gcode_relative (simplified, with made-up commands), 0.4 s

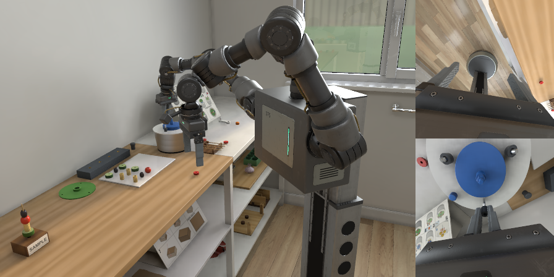R 329 -842 172, 8 -19 -98, 93 37 1, 14. L 454 56 300, 0 0 -100, 0 -100 0, 110. Base. Camera 756 1080 743, -30 -89 -34, -94 34 -4

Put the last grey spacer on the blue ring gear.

T1 G91 G1 X0.0 Y-0.6 Z-9.4 A0.0 B0.0 C0.0 S0.0
